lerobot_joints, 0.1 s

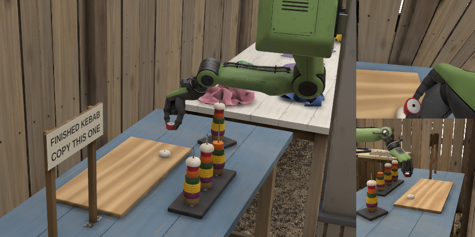R joints -13 22 108 -60 54, 430 -302 139, 14 14 -98, 79 -62 2, 15, tips 15 26 124, 16 67 125, 6 44 65, -10 41 57. Torso joints 925. Base. Camera -91 1356 802, 27 -90 -35, -95 -30 3
{"j1.pos": -13.0, "j2.pos": 22.5, "j3.pos": 107.8, "j4.pos": -59.9, "j5.pos": 53.8, "grip.pos": 15, "thumb_x.pos": 15.0, "thumb_y.pos": 26.1, "thumb_z.pos": 124.1, "index_x.pos": 15.7, "index_y.pos": 67.5, "index_z.pos": 125.4, "middle_x.pos": 6.5, "middle_y.pos": 43.7, "middle_z.pos": 65.3, "ring_x.pos": -9.7, "ring_y.pos": 41.0, "ring_z.pos": 57.3, "t1.pos": 924.9, "forward.pos": 0.0, "left.pos": 0.0, "turn_left.pos": 0.0}

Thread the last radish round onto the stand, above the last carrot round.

{"j1.pos": -21.5, "j2.pos": 25.9, "j3.pos": 119.4, "j4.pos": -62.7, "j5.pos": 56.9, "grip.pos": 1, "thumb_x.pos": 15.9, "thumb_y.pos": 33.1, "thumb_z.pos": 122.4, "index_x.pos": 16.5, "index_y.pos": 60.4, "index_z.pos": 124.0, "middle_x.pos": 6.5, "middle_y.pos": 44.1, "middle_z.pos": 63.6, "ring_x.pos": -9.7, "ring_y.pos": 41.4, "ring_z.pos": 56.6, "t1.pos": 924.9, "forward.pos": -0.1, "left.pos": 0.0, "turn_left.pos": 0.0}
